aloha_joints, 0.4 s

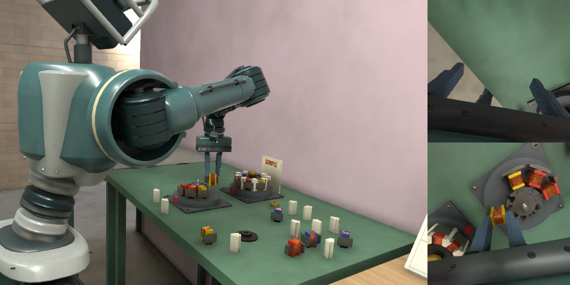R joints 104 -1 -113 72 -69 74 7, 483 53 923, 0 -1 -100, -87 50 -1, 23. L joints 116 72 -117 107 -83 85 -113, 417 369 951, 0 -1 -100, 56 -83 1, 110. Torso joints 365. Base. Camera -286 -784 1206, 67 73 -16, 74 -67 5
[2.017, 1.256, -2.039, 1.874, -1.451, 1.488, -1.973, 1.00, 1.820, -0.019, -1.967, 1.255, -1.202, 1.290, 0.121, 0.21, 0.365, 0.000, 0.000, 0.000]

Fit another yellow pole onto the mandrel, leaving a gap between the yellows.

[2.017, 1.256, -2.039, 1.874, -1.451, 1.487, -1.973, 1.00, 1.792, -0.028, -1.978, 1.240, -1.211, 1.278, 0.115, 0.00, 0.365, 0.000, 0.000, 0.000]
